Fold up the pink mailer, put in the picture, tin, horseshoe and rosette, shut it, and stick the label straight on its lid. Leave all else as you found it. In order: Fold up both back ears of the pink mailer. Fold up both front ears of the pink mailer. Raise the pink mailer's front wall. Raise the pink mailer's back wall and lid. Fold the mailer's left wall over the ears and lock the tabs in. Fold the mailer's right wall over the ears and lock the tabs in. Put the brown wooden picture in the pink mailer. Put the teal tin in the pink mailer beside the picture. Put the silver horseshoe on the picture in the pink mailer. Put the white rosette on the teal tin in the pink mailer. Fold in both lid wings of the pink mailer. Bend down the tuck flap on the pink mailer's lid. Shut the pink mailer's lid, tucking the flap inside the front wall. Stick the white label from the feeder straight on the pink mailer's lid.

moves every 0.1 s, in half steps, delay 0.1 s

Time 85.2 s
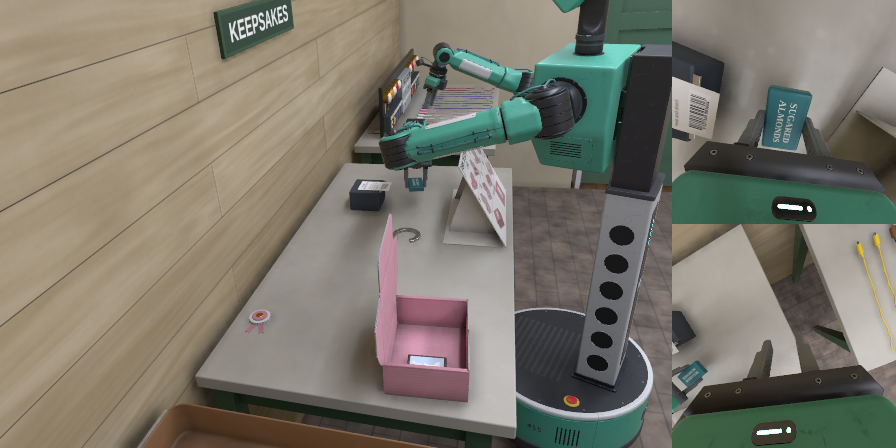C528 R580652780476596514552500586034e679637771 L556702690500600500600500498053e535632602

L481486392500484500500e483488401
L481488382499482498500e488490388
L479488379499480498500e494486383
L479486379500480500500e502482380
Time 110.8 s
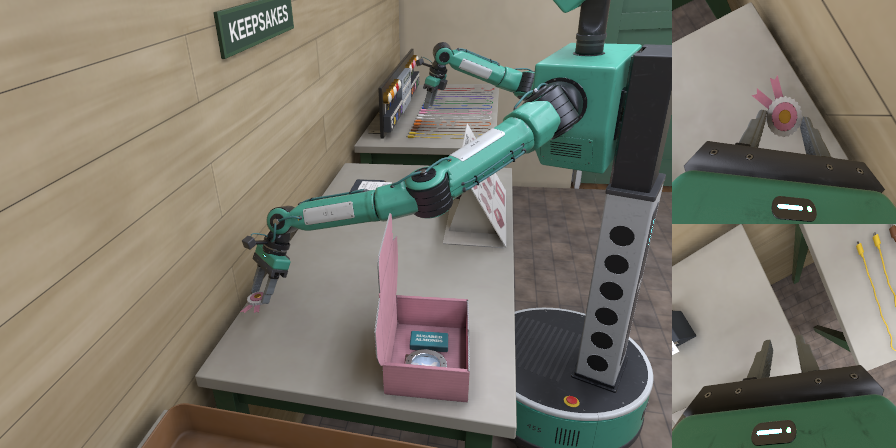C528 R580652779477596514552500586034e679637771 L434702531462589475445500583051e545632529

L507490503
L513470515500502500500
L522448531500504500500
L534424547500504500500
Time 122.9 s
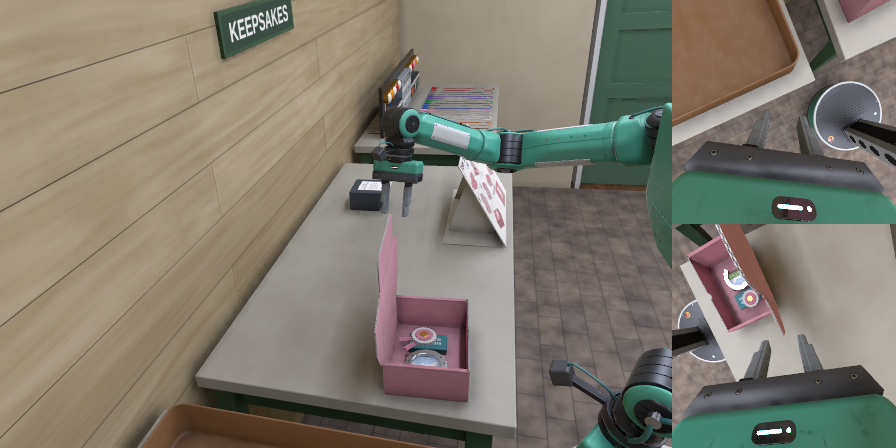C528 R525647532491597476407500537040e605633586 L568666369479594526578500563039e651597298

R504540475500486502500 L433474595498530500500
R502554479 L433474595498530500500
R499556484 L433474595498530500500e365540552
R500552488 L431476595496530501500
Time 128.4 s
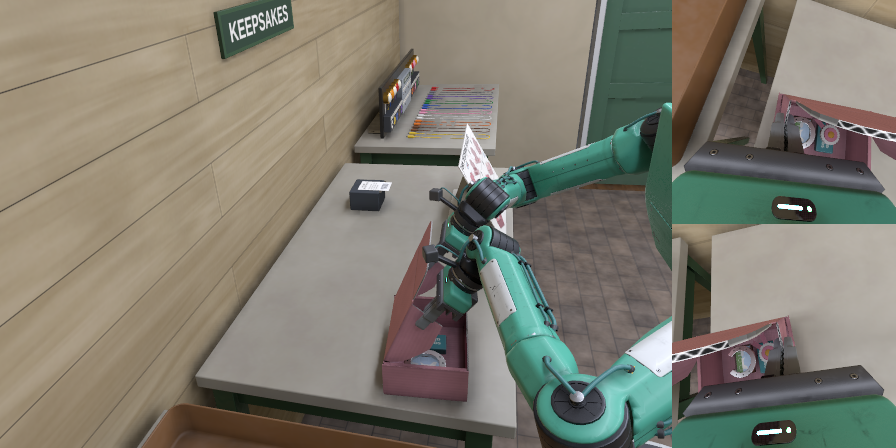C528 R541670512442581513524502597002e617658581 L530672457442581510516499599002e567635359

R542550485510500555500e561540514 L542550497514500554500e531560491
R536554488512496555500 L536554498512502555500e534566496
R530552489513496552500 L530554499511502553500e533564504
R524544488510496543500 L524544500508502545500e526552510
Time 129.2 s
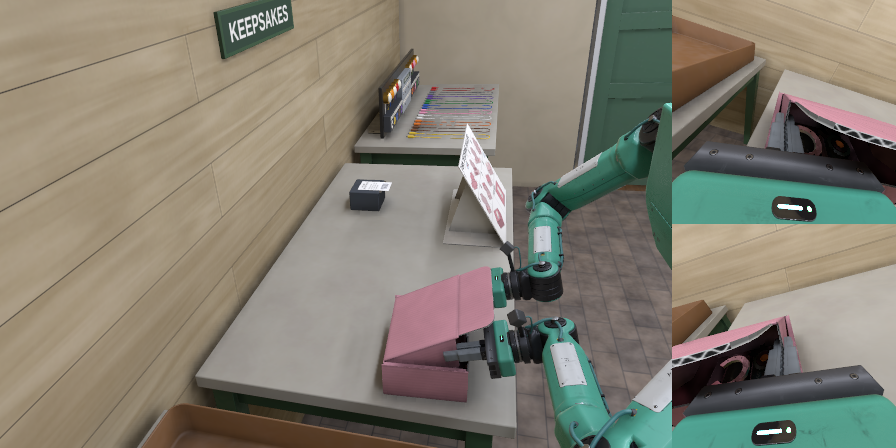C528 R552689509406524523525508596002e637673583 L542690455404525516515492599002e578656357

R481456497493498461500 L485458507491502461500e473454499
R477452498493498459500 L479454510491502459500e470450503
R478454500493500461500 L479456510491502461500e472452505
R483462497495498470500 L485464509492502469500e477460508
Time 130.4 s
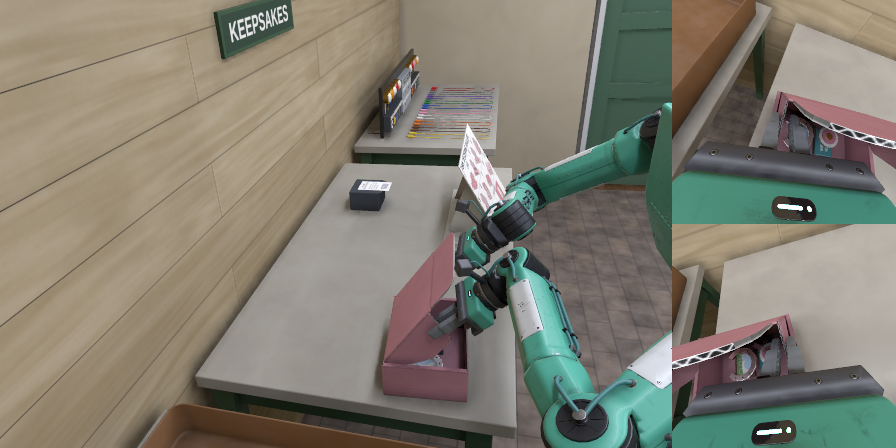C528 R546675509428567516527506596020e622662582 L535676457427567513512495599021e570640358

R502498500502500500500
R504496499 L504496499
R516486497 L518484497
R530472495 L531470493
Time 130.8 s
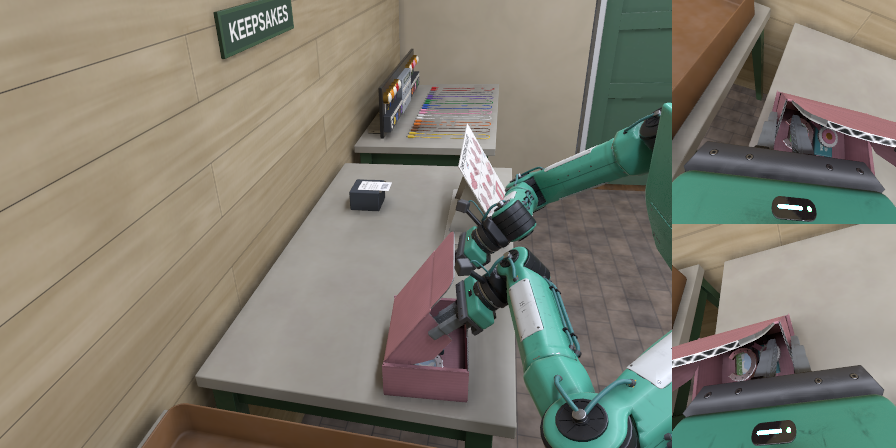C528 R546674509428567517527505596021e622662582 L536676457427567513513495599020e570640358

R541464501 L537462481
R545462514 L534462464
R538466544 L511470437e524472439
R532468567502496500500 L486478419498504498500e539458410
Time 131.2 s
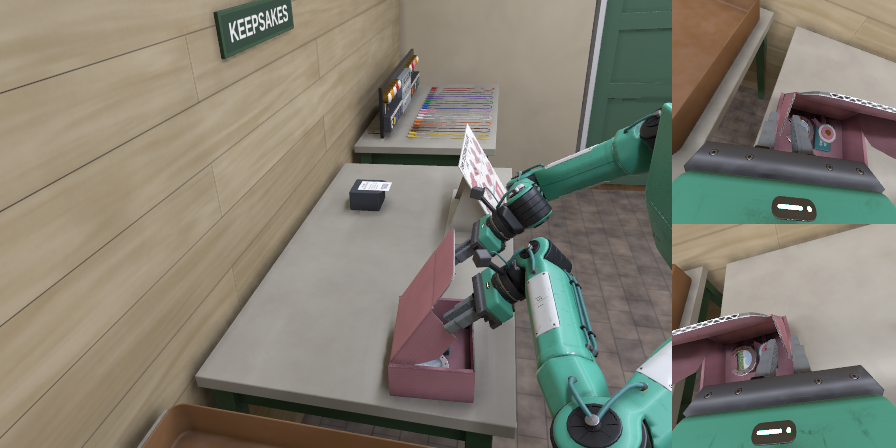C528 R555667511427567517527505596020e623661584 L543668451427567513513495599020e571638354

R526450556516472497500 L471486430494536489500e561440386
R524430530532446494500 L470490455490568479500e568426389
R519422507536438496500 L469490471490576477500e553432422
R515424493534440496500 L469492483492572477500e529436456
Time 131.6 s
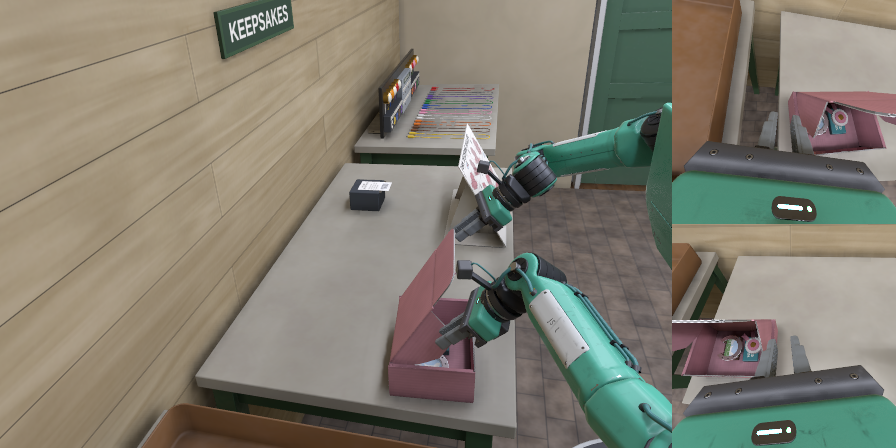C528 R560655521426567507499488599020e631649599 L536665438442575531545497589020e583625331

R510428488533440494500 L466492490492570479500
R507436483533440494500 L466490494492568479500
R504442475533440494500 L469490499490570479500
R495456450538436495500 L460488515490578477500
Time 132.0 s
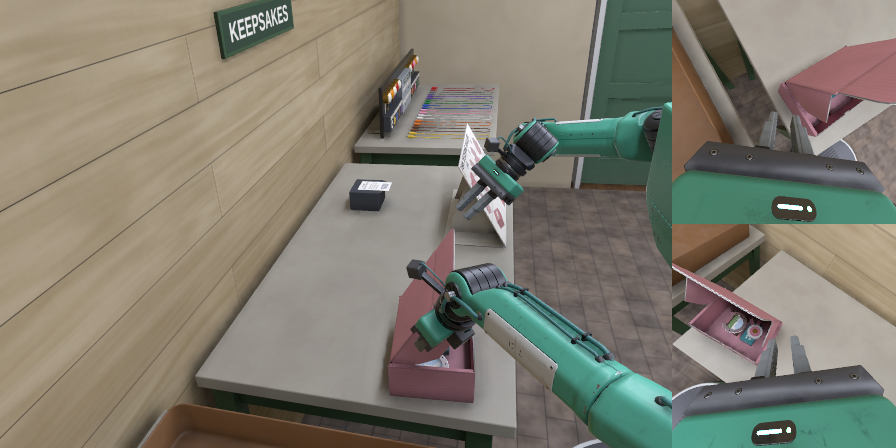C528 R562640518429570491455465582020e631633606 L528664435477585548583491555020e586614326

R482474420540430495500 L449486533489586473500
R474490409537434493500 L447484546489584473500
R473498415532444494500 L452484553490574477500
R485500436522458498500 L467486544493556485500
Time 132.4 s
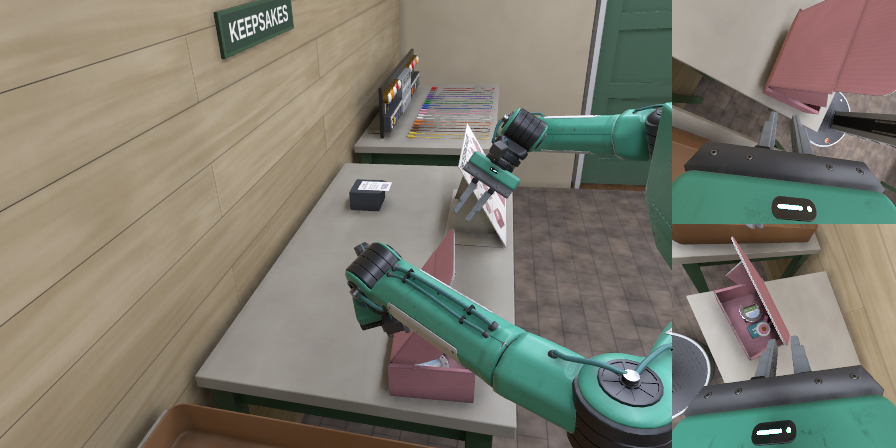C528 R557635501441578479422450538020e616625598 L517661443523588542597475499020e569614347

R494500454516470499500 L481488532494540491500
R500498476508484501500 L495492515495522495500
R500498490 L501496504498508498500
R500498498500500500500
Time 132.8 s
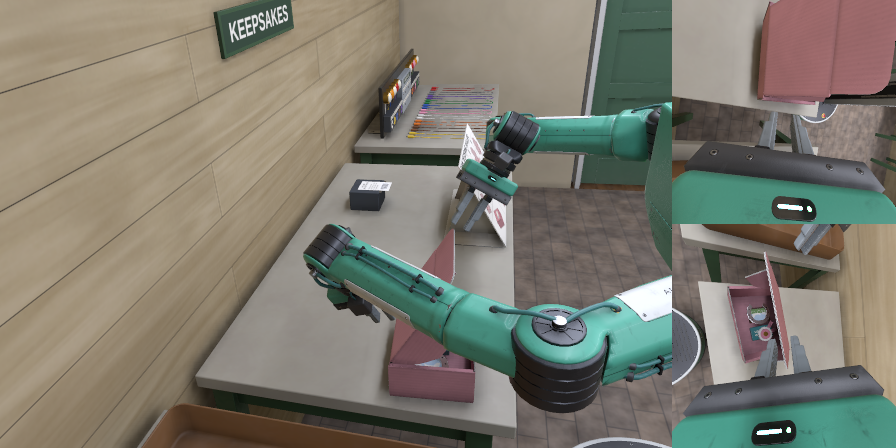C528 R555635492446580476416448517020e606622590 L513659449540586531591467475020e560613368

hold
L502500500
R502498502
hold
R503498504 L502500502
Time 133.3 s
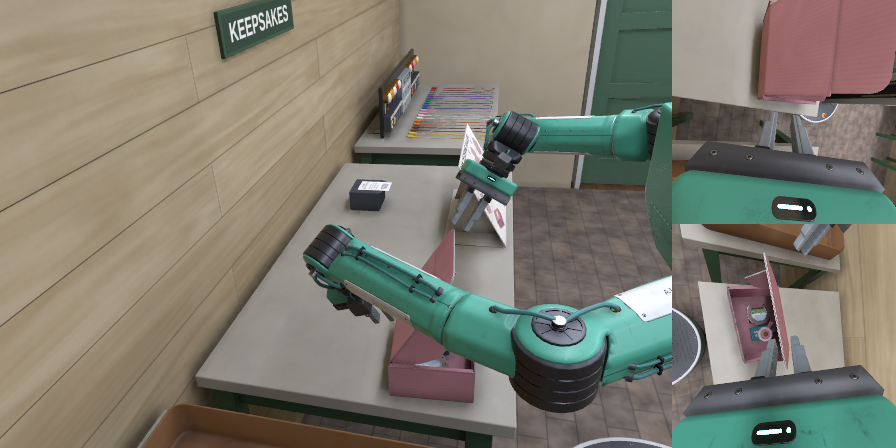C528 R555635492446581476416448517020e606622590 L512659449539587531591468475020e559613368

hold
hold
hold
R499516492500498500524
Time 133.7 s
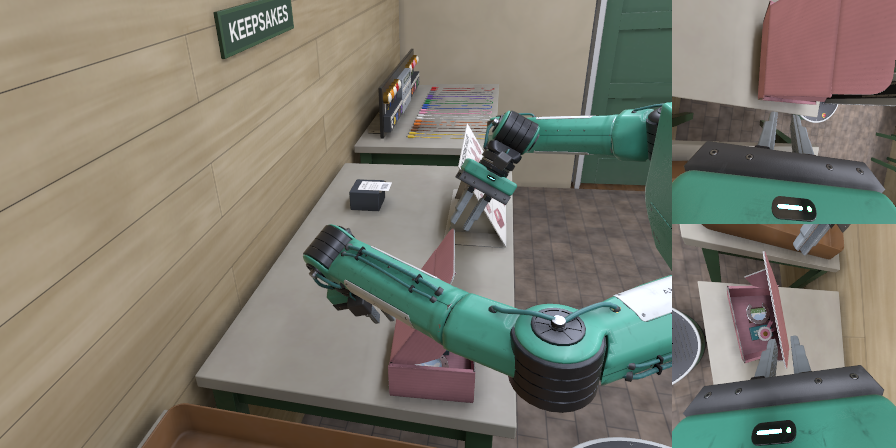C528 R555635493446580476416448517020e607622591 L512660449539587531591468475020e559613368

R495532485
R489538484
R483536485
R481534487
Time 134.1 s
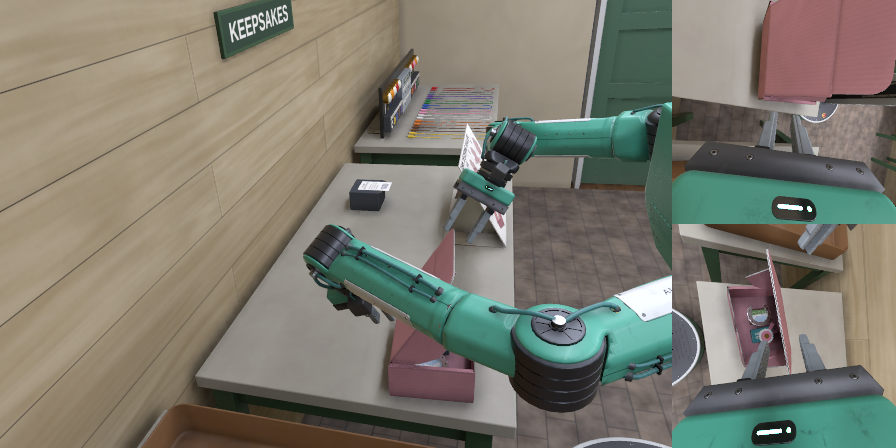C528 R553641490446581476416449516044e606626589 L512660449539587531591468475020e559613368

R484528491e497510492
R491516495
hold
hold
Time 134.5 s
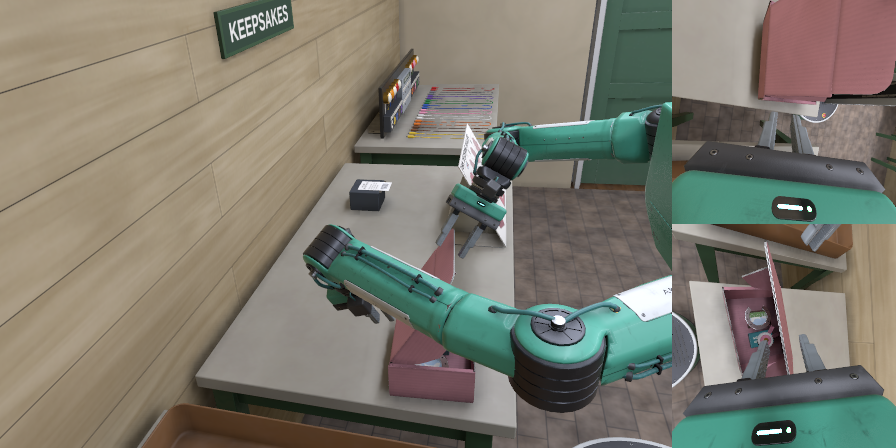C528 R549647488446581476416449516044e605628587 L512660449539587531591468475020e559613368

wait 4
R502498498
hold
hold
hold
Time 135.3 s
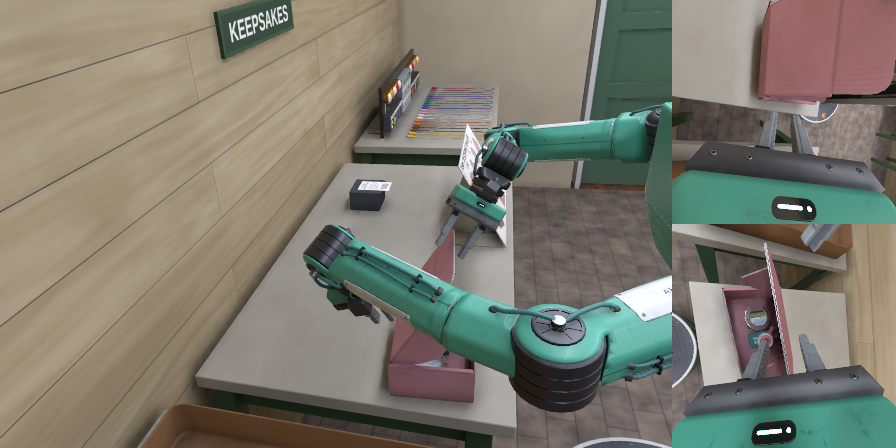C528 R549647488446581476416449516044e605628587 L512660449539587531591468475020e559613368

R504498499500498500460 L502498500500500500480
R504498499500498500460
R502498502500500500467
hold
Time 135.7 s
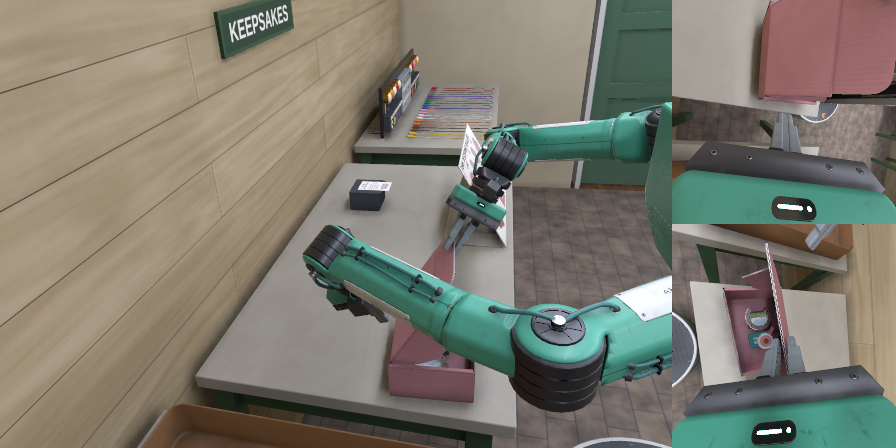C528 R549647488446581475416449516003e605628587 L512660449539587531591468475000e559613368

hold
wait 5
R506502501501500508500
R510506498506500523500
R514512498509500537500
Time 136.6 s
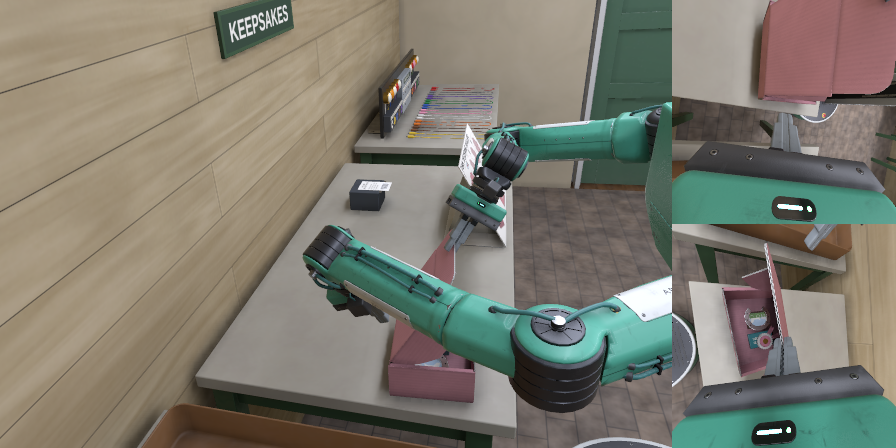C528 R550647488444579476417446516002e605628588 L512660449539587531591468475000e559613368

R518518497511500551500
R518522497512500557500
R515522495513500561500
R513522496513498563500
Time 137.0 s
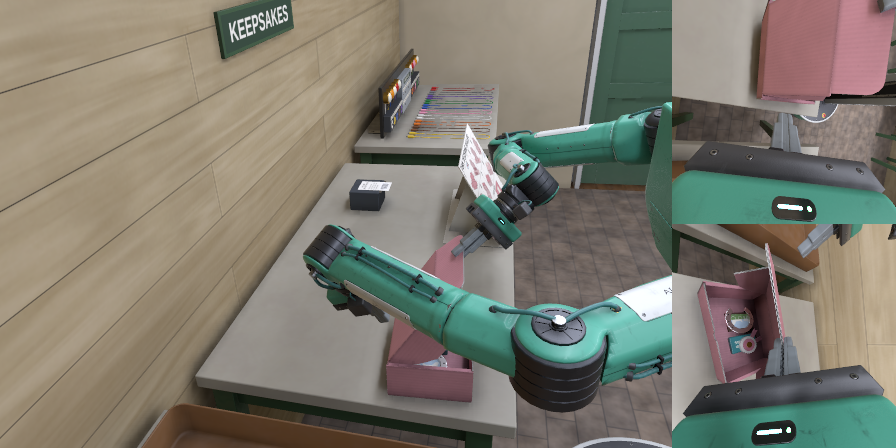C528 R553651488420557481440421511002e610636589 L512660449539587531591468475000e559613368

R511522496511498563500e536560500
R510522498511500563500e536556500 Le499494504
R506522499513500563500e536554496
R504524499513500563500e532548494 L508498513
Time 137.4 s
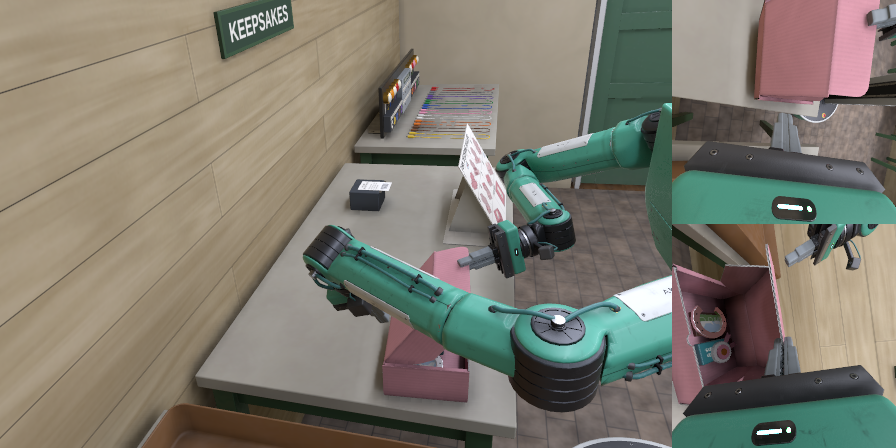C528 R555657487403518484481402504002e617650588 L512660449539587531591468475000e559613368

R500524500513500563500e521538490 L519502537
R496522501513498563500e509530484 L527502560
R492522501513498561500e500524480 L531504572
R492518501511500553500e492520475 L534504577
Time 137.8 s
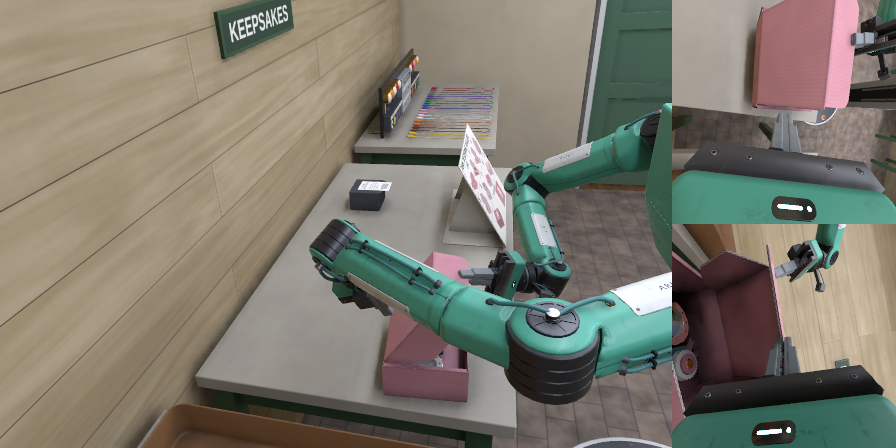C528 R554663487405474483528404495002e622659586 L515660456539587531591468475000e558613372

R494512501509500541500e488512478 L534504577
R502500500505500515500 L534504575
R510488498497500482500 L534502575
R516476497493502459500 L537504573
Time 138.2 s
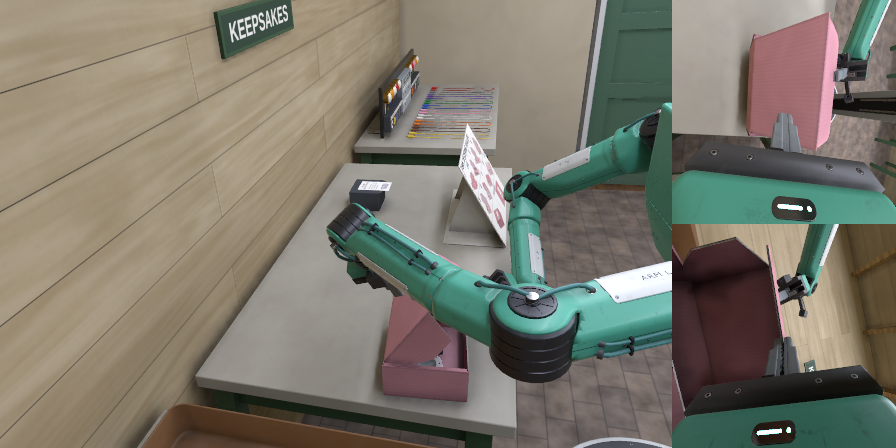C528 R552667488415450481552415490002e621662582 L522661474539587531591467475000e556614381

R518470497490502445500e506480523 L540508566e495506543
R518470497490500441500e495472519 L539512546e499506527
R513472494489498447500e486470513 L535516516e500510502
R509478494493498463500 L528514497
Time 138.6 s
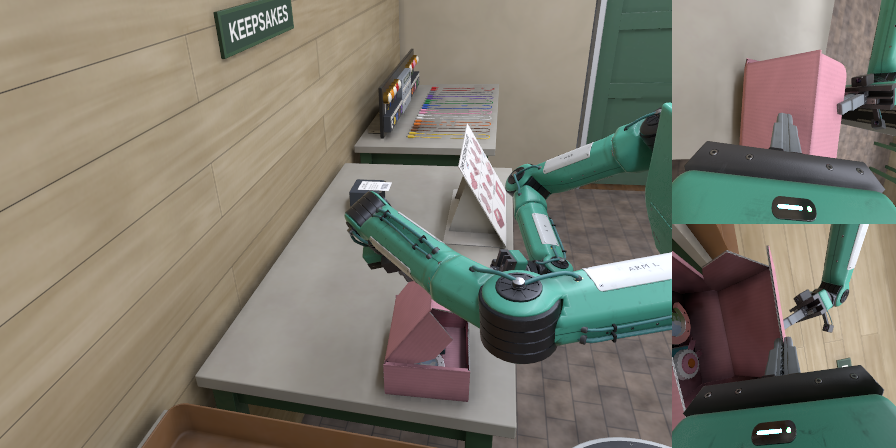C528 R556662488402486485514401497002e623658587 L530664488539587531591468475000e555615390

R505490495497498484500 L513506494
hold
hold
R502498500
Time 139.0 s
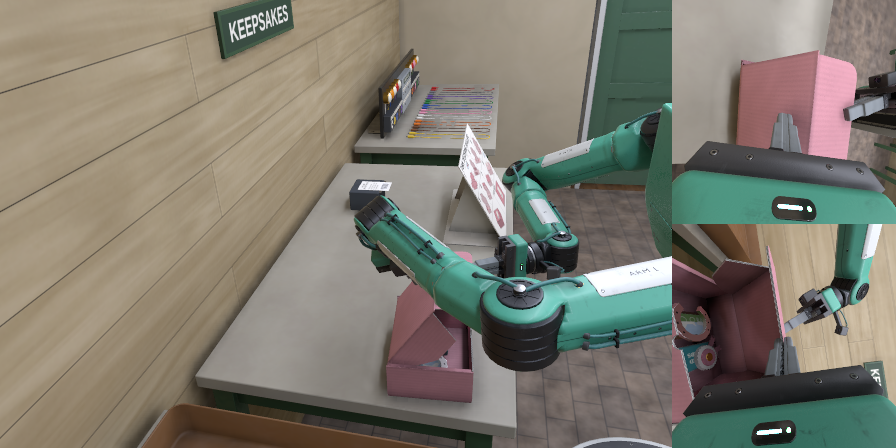C528 R557659487401503484496400501002e621655588 L533666488539587531591468475000e556616388

hold
hold
L502496498
hold
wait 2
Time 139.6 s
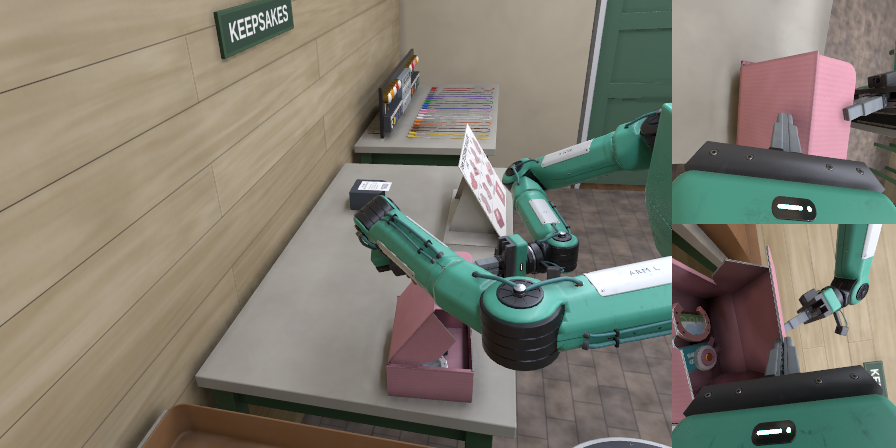C528 R557659487401503484497400501002e621655588 L533666488539587531591468475000e556616388

R502498500502500500518
hold
hold
hold
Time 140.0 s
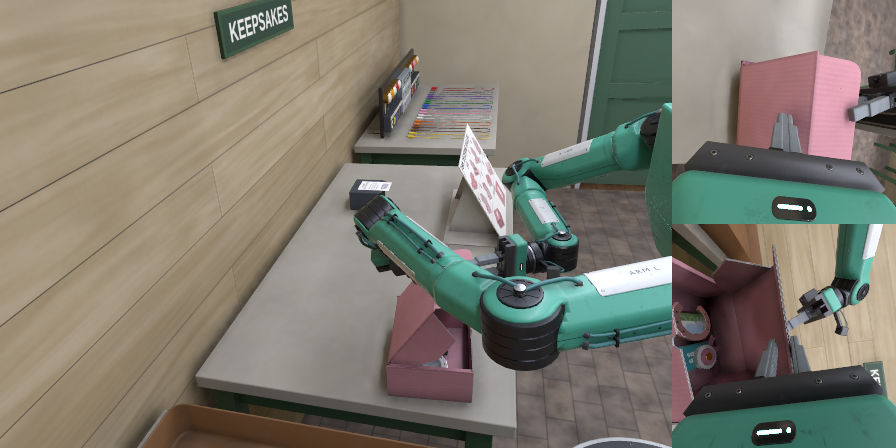C528 R557659487401504484496400500020e621655588 L533665488539587531591468475000e556616388

R514500502500500502500
R535502504
R553508503500500498500
R563514499498500488500
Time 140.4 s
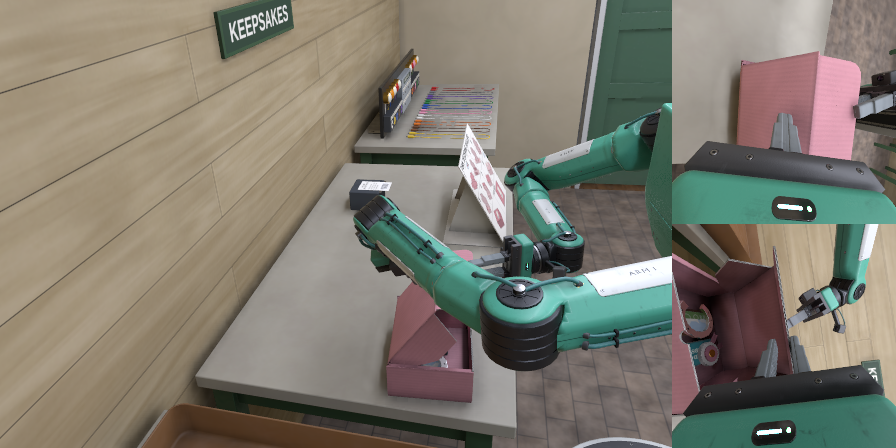C528 R561660488401503484497400500020e623656589 L533666488539587531591468475000e556616388

R565524491493500469500e509516492
R565540476486502442500e488518476
R556542470475512429500e476532455
R538532475460526432500e482546442
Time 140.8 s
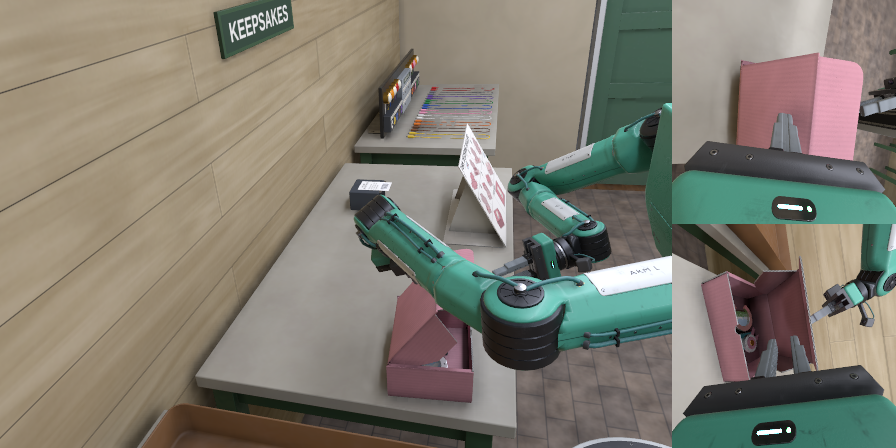C528 R575667485407533484466406509020e625660587 L533665488539587531591468475000e556616388

R525524479450536434500e493550438 L506502497
R521522480450540436500 L513506496
R521520480450540436500 L519510495
R519520478450540436500 L523516494
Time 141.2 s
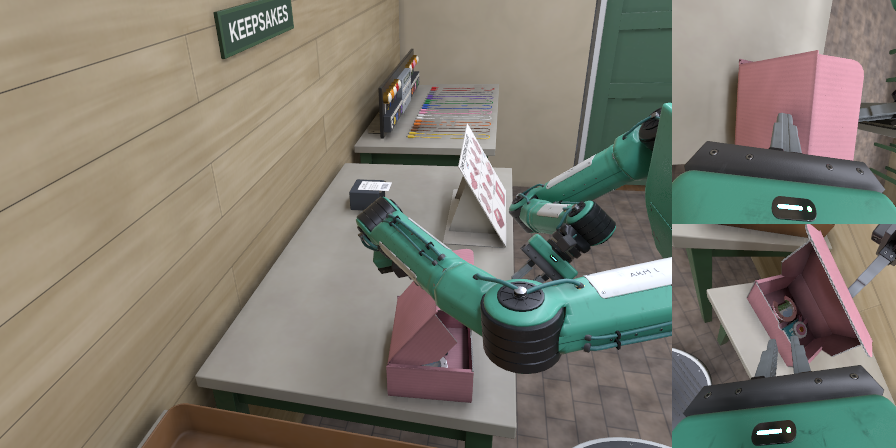C528 R581673480430570486435445552020e623672573 L535667487539587531591468475000e556617387

R513520481455546441500 L526518496
R506520489466558447500e502536441 L528520495
R501518494480566453500e464496460 L530522495
R493516497493572459500e430458482 L527522493
